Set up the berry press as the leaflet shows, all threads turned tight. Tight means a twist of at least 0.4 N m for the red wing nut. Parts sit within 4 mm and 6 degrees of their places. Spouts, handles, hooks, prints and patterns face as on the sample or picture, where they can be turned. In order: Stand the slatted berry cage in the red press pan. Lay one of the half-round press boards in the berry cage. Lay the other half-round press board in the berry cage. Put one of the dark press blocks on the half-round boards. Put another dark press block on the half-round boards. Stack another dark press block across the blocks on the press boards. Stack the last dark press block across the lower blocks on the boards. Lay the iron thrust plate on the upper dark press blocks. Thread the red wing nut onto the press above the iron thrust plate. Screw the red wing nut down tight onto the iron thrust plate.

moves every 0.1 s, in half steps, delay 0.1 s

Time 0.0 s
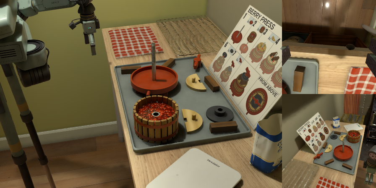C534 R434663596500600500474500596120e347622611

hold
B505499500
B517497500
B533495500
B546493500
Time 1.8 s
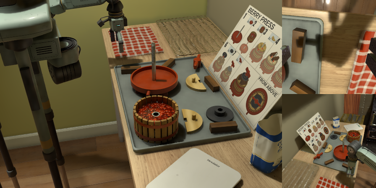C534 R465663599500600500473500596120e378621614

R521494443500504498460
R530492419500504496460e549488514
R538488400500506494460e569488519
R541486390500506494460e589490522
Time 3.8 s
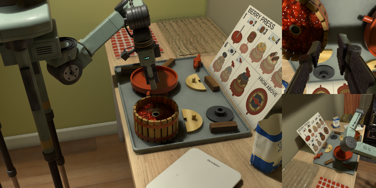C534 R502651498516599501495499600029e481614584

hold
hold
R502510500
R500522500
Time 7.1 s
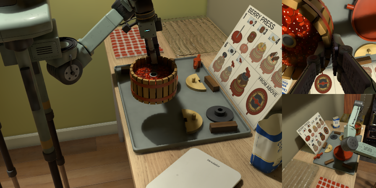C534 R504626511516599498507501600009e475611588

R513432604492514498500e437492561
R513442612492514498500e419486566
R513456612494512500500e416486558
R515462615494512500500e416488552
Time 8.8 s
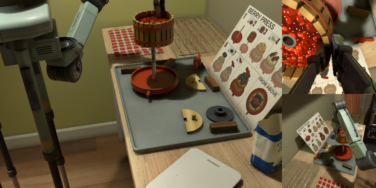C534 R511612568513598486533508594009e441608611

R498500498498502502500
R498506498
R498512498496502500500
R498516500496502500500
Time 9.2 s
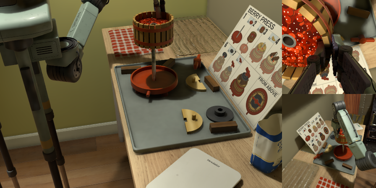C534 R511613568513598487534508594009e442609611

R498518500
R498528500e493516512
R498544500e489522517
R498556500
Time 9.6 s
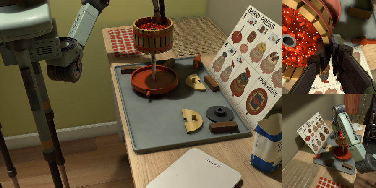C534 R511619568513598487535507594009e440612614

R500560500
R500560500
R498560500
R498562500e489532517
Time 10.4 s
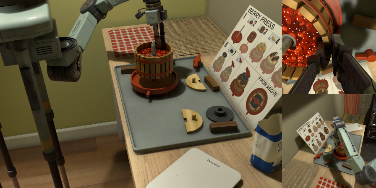C534 R511649568514598487534507594009e436630623

R500536500
R498522500
R498516500
R498508500e494502502
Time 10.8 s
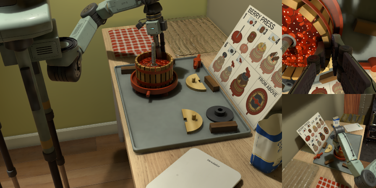C534 R511658568513598487535507594009e435634624

Re496496500
hold
hold
R500496500
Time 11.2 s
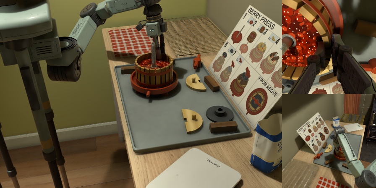C534 R511659568513598487535508593009e435633624

hold
hold
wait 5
R500500500500500500513
hold
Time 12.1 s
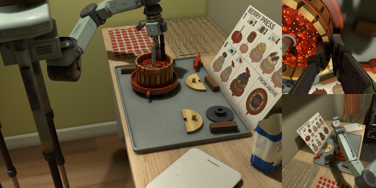C534 R511659568513598487535508593009e435633624

hold
hold
hold
hold
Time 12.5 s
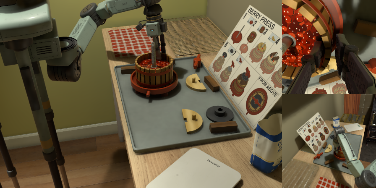C534 R511659568513598487535508593022e435633624

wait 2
R500488500
R500472500500500500509
R504450498500496500500
R516440491500492502500
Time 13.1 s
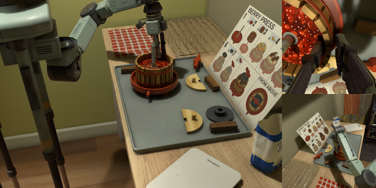C534 R511654568513598487534508594026e436630623

R541456480500482506500e543448470
R569488471502470508500
R588520462502462510500
R594542458502460510500
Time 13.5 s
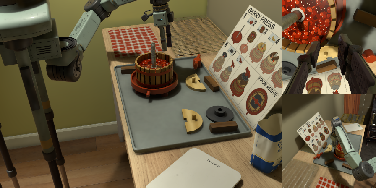C534 R522648563510599490518508598031e449621615

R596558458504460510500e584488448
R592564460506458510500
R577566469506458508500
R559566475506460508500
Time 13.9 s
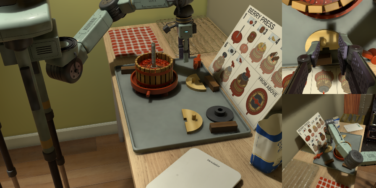C534 R542659555504600495487505599031e467620603

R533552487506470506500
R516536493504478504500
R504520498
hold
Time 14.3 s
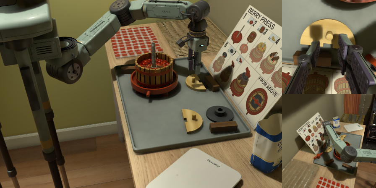C534 R548669552500600499468501595031e473622600

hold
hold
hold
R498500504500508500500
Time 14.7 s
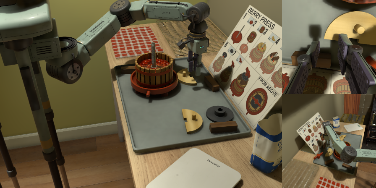C534 R548670552500600499467501594031e472623600

R494502506500518500500e494498504
R494502508500536500500
R494502508500552500500
R494502508500570500500e498516510
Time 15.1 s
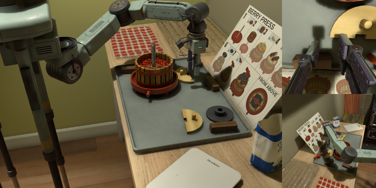C534 R547670553500600499486501599031e472624601

R494502508500586500500e496516510
R492502508500592500500e500518508
R492502508500594500500e498522510
R494502510500594500500e500520508
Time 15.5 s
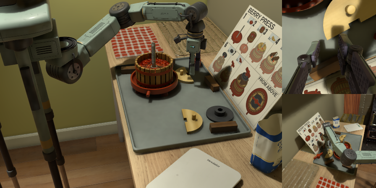C534 R546670555500600499539501592031e471627603

R494502510500596500500e500520508
R494502508500596500500e500516506
R494502508500594500500e494498504
R494502508500594500500e490492504
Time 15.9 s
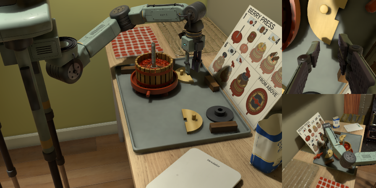C534 R545671557499600499590501544031e471631605

R494502508500594498500e494502506
R494502508500598500500e498512506
R494502508500594500500e490496506
R494502508500594500500e486490507
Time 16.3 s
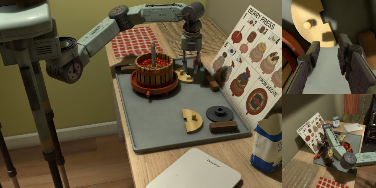C534 R543671559499600500594501466031e469631606

R492500508500594500500e492502506
R494502508500596500500e496514508
R494502508500592500500e490496506
R494502508500580500500e486490507
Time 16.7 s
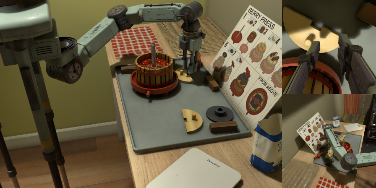C534 R542672561499600500550500414031e468631608

R494502508500566500500e490498506
R494506508500544500500
R494508508500528500500
R496518506
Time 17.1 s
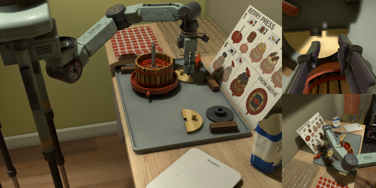C534 R541672562500600500512500401031e466631609

R496530506500504500500
R498532504
R500526502500500500475
R500516500
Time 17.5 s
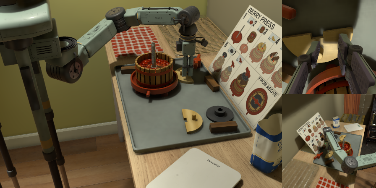C534 R540678564500600500506500400031e465635610

R500508500
hold
hold
hold
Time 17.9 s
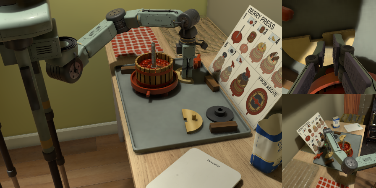C534 R540680564500600500506500400004e465636611

hold
hold
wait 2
R500488498e498488498
R498476500500500500529e496478496
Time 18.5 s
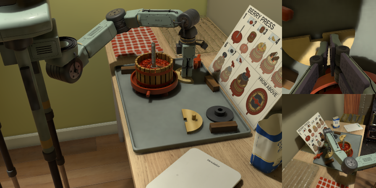C534 R540680564500600500506500400003e465636611

R492460506
R489452517
R487464521
R487482519
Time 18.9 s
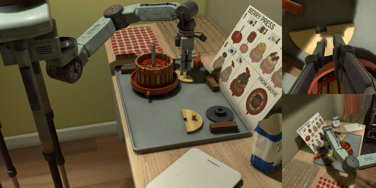C534 R539671566500600500506500400018e464632611

R492494510500502500500
hold
R500500500
hold
R500502500
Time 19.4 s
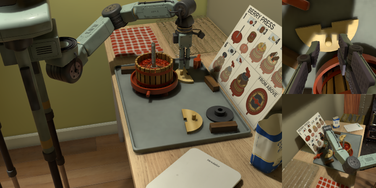C534 R537670568500600500505500400032e462631612

R500510498
R500520498
R500532500
R500540502e494516508
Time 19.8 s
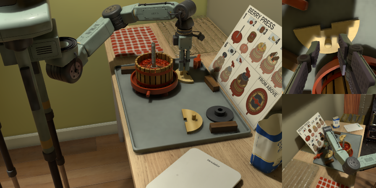C534 R537674567500600500505500400032e462633612

R500538502e496514506
R500526500498500500474e498510504
R500512500
R500506500
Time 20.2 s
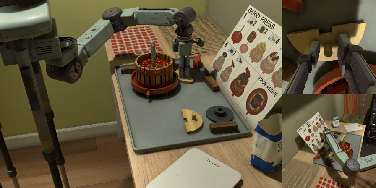C534 R537679568500600500505500400028e461635613

R500502500
hold
hold
R500488500
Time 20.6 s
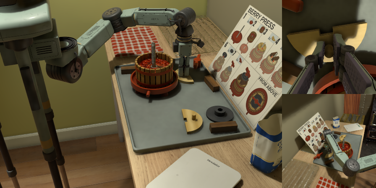C534 R537680568500600500505500400014e461636614

R500472498
R498448498500498500500
R500424500502496500500e501460486
R500402500502490500500e503442478
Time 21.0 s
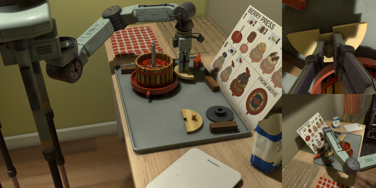C534 R537669568500600500507500400013e461631612

R500390494500482500500e505440474
R495388486500476500500e505440470
R491392474500470500500e504436464
R486402451500466500500e506438460
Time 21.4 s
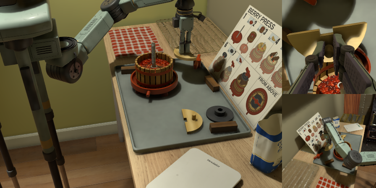C534 R536648566500600500520500402013e462621607

R479416429500466500500e508440456
R474448411500466500500e508452460
R470476399500466502500e508464464
R467502391500466502500e525490471
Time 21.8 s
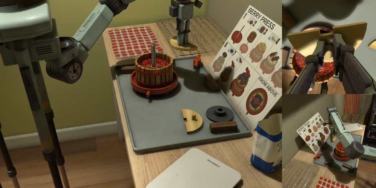C534 R532633549500600500545500411013e463608598

R465520391500464500500e531504475
R462532400498466500500e531512481
R454534410498466500500e527514485
R445534440498464500500e512514501
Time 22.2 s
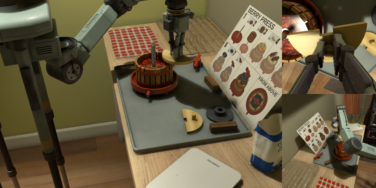C534 R522638524500600501569500428013e470608592

R439532479498466500500e497524524
R435524529498466500500e468526551
R439516571498466502500e439520567
R450508584498468502500e427514565
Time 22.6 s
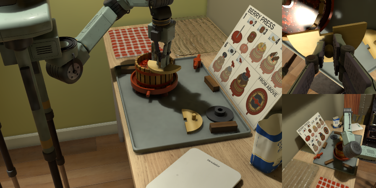C534 R510644525501600500583499445013e468611597

R463502580500474502500e432512553
R477500559502482502500e451508534
R486500539502490502500e469506521
R495500518
